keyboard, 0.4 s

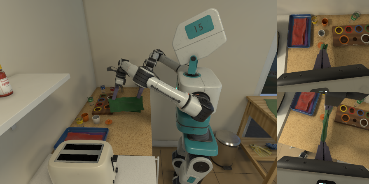R -12 527 974, -34 94 -3, -10 0 99, 2. L -188 526 957, -34 94 -4, -10 0 99, 2. Base. Camera 729, -1 45 89, 100 3 0

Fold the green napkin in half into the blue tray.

R> x2 L> x2
